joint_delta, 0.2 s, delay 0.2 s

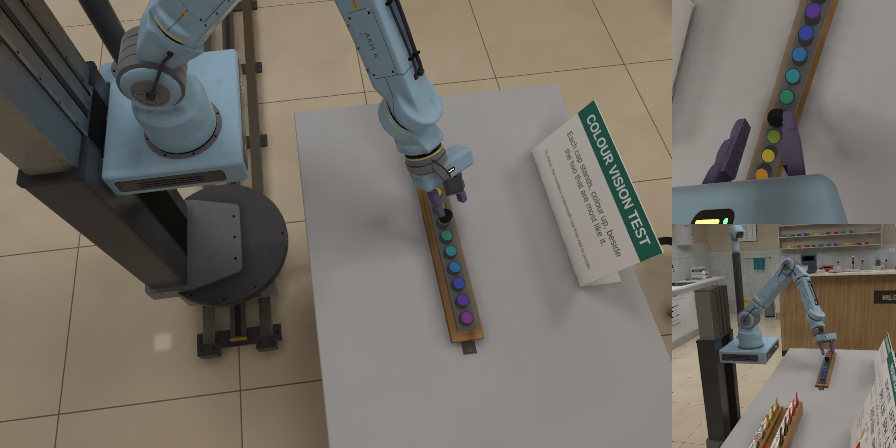R joints 3 39 -30 112 -75 7 -69, 544 -305 88, 28 -56 -78, -89 -45 0, 40. Torso joints 523. Base. Camera 320 -659 837, 4 42 -91, 99 -13 -2

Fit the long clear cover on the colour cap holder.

R516379589550542623370500 B500500500
